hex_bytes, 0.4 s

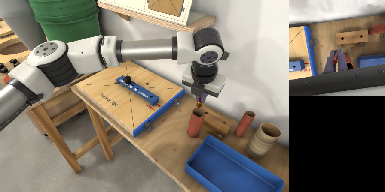R 179 402 419, 18 96 23, 79 0 -61, 6. Base. Camera 534, -2 68 73, 100 3 0

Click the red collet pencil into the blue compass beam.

6F72F67B881981580BFFF800800800
